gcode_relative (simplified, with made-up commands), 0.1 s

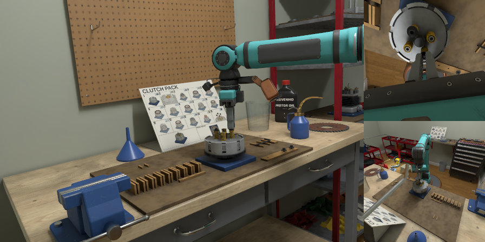R 663 187 143, 0 0 -100, 48 -88 0, 8. Camera 3 968 361, 75 -64 -19, -66 -75 -8

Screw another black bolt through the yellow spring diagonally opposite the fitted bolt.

G91 G1 X0.2 Y-0.1 Z-0.3 A0.0 B0.0 C0.0 S17.8
